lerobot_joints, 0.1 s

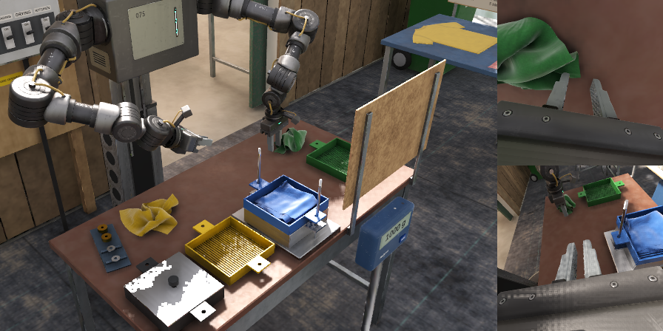R joints 80 52 -102 110 -20 20 63, 492 -126 251, 4 88 -47, 100 -4 0, 12. L joints 77 36 -115 107 -64 -20 163, 424 274 33, 0 6 -100, 7 -100 -6, 34. Torso joints 832. Base. Camera 1505 -1012 1049, -57 61 -55, 72 69 1
{"right_j1.pos": 80.2, "right_j2.pos": 52.4, "right_j3.pos": -102.2, "right_j4.pos": 109.6, "right_j5.pos": -19.7, "right_j6.pos": 20.4, "right_j7.pos": 62.6, "right_grip.pos": 11, "left_j1.pos": 76.7, "left_j2.pos": 35.7, "left_j3.pos": -115.1, "left_j4.pos": 106.6, "left_j5.pos": -64.5, "left_j6.pos": -20.5, "left_j7.pos": 163.3, "left_grip.pos": 31, "t1.pos": 832.5, "forward.pos": 0.0, "left.pos": 0.0, "turn_left.pos": 0.0}

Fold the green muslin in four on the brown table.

{"right_j1.pos": 80.2, "right_j2.pos": 52.4, "right_j3.pos": -102.2, "right_j4.pos": 109.6, "right_j5.pos": -19.7, "right_j6.pos": 20.4, "right_j7.pos": 62.6, "right_grip.pos": 11, "left_j1.pos": 75.9, "left_j2.pos": 36.2, "left_j3.pos": -115.3, "left_j4.pos": 105.5, "left_j5.pos": -63.6, "left_j6.pos": -21.3, "left_j7.pos": 162.5, "left_grip.pos": 31, "t1.pos": 832.5, "forward.pos": -0.1, "left.pos": 0.0, "turn_left.pos": 0.0}
